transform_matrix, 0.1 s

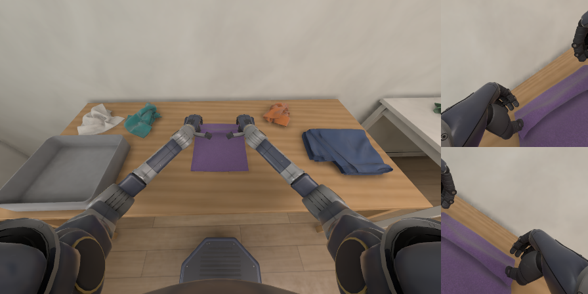R 695 -102 863, 50 11 -86, 86 5 50, 26, tips 14 25 125, 21 66 125, 4 67 125, -12 66 121, -28 68 109. L 695 111 863, 50 -11 -86, -86 6 -50, 26, tips 14 -25 124, 21 -66 125, 4 -67 125, -12 -66 122, -28 -67 109. Base. Head 0 52. Camera 110 0 1427, 62 0 -79, 0 -100 0
right matrix: -0.098 0.863 0.495 0.695 0.993 0.050 0.110 -0.102 0.070 0.502 -0.862 0.863; gripper: 0.026; thumb: 0.014 0.025 0.125; index: 0.021 0.066 0.125; middle: 0.004 0.067 0.125; ring: -0.012 0.066 0.121; little: -0.028 0.068 0.109
left matrix: -0.106 -0.862 0.496 0.695 -0.992 0.059 -0.109 0.111 0.065 -0.503 -0.862 0.863; gripper: 0.026; thumb: 0.014 -0.025 0.124; index: 0.021 -0.066 0.125; middle: 0.004 -0.067 0.125; ring: -0.012 -0.066 0.122; little: -0.028 -0.067 0.109
base: 0.000 0.000 0.000
head: -0.002 0.902

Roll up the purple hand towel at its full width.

right matrix: -0.104 0.880 0.463 0.697 0.992 0.057 0.114 -0.101 0.074 0.471 -0.879 0.888; gripper: 0.033; thumb: 0.015 0.023 0.125; index: 0.021 0.071 0.125; middle: 0.004 0.071 0.126; ring: -0.012 0.071 0.121; little: -0.028 0.073 0.109
left matrix: -0.112 -0.879 0.463 0.696 -0.991 0.067 -0.114 0.111 0.069 -0.472 -0.879 0.888; gripper: 0.033; thumb: 0.015 -0.022 0.124; index: 0.021 -0.071 0.125; middle: 0.004 -0.071 0.126; ring: -0.012 -0.071 0.121; little: -0.028 -0.073 0.109
head: 0.000 0.902
